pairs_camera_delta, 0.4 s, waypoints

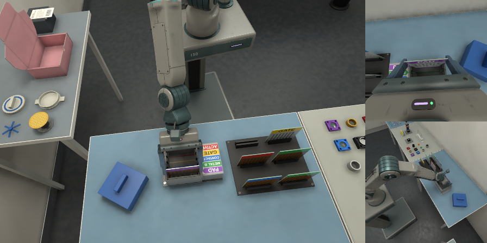R 0 143 680, 11 94 32, -99 12 -1, 101. Camera 777, -5 -48 -88

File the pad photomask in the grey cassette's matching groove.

position x=+1 y=+10 z=+18 rotation rx=+0.1 ry=-0.1 rz=+0.1 grip=-13
